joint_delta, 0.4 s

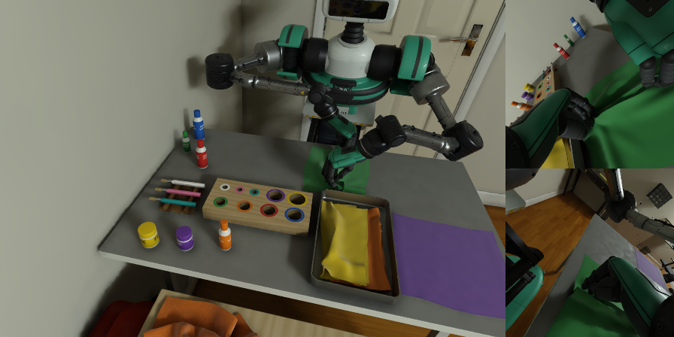R joints 102 42 -95 134 84 -50 2, 309 39 28, 0 0 -100, -2 100 0, 0, tips 14 57 121, 23 50 125, 3 50 126, -12 47 122, -28 49 110. L joints 64 36 -47 106 84 -82 -34, 479 44 30, 0 0 -100, -2 100 0, 0, tips 14 -48 121, 25 -54 125, 3 -56 125, -13 -50 121, -28 -52 110. Torso joints 165. Base. Camera 1244 30 630, -75 -24 -61, -32 95 1

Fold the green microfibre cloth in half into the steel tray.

R516500525501534483499500t506528481i495476488m502487493r500500500l500500500 L519496509502512481514500t505473483i495518491m502511495r500499500l500500500 B500500500
